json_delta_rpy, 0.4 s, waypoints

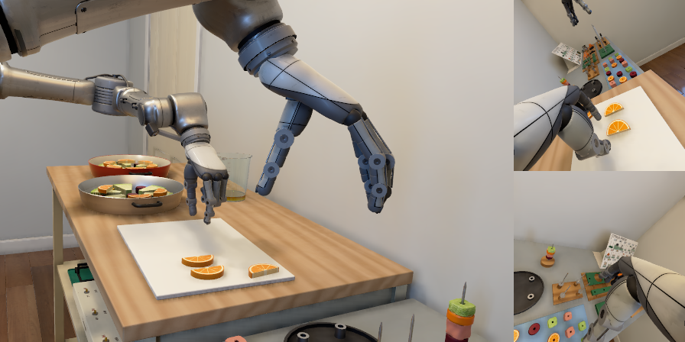R 502 -663 272, 0 0 -100, 71 -71 0, 104, tips 9 -10 133, 25 112 135, 7 113 135, -11 113 131. L 560 -199 109, -4 0 -100, -18 98 1, 25, tips 14 -22 134, 16 -80 136, 7 -47 80, -11 -44 71. Base. Camera 187 -1065 385, 49 85 -19, 87 -49 7

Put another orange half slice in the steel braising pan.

{"right": {"position": {"x": -0.1, "y": -0.1, "z": -0.1}, "rotation": {"roll": 0.1, "pitch": 0.0, "yaw": 0.0}}, "left": {"position": {"x": -11.0, "y": -87.2, "z": -14.5}, "rotation": {"roll": 0.0, "pitch": -2.2, "yaw": -7.5}, "thumb": {"thumb_x": 0.4, "thumb_y": 0.2, "thumb_z": 0.1}, "index": {"index_x": -0.1, "index_y": 0.6, "index_z": -0.1}, "middle": {"middle_x": 0.0, "middle_y": -0.1, "middle_z": 0.2}, "ring": {"ring_x": 0.0, "ring_y": 0.6, "ring_z": 0.0}}, "base": {"forward": -0.1, "left": 0.2, "turn_left": 0.0}}
